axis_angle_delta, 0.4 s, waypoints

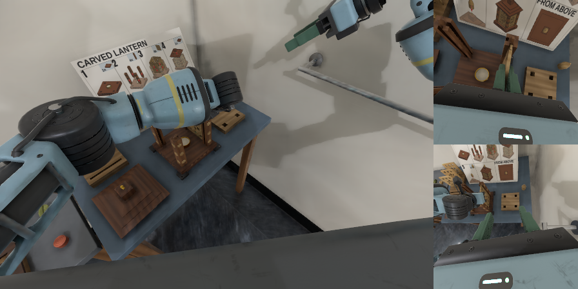R 605 -255 365, 45 55 -70, 76 -64 -1, 55. L 633 14 139, 52 43 -74, 64 -77 0, 6. Base. Head -7 52. Camera 166 -9 552, 61 -7 -79, -12 -99 0

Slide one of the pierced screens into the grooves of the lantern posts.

right position: 0.0 0.0 0.0
left position: 0.1 0.0 -0.1; rotation: -0.75 -0.40 -0.53 0.2; gripper: 2.4
base: 0.0 0.0 0.0
